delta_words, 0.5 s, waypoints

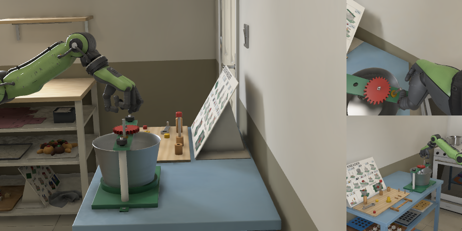R -149 331 1369, 0 100 0, 96 0 -28, 16, tips 17 25 106, 17 69 108, 6 44 80, -10 40 66. Base. Camera 571, -1 24 97, 100 3 0

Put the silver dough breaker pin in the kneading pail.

R up 5 tipaway 0 close 1t500500500i500500500m500499497r500500500 B500500500
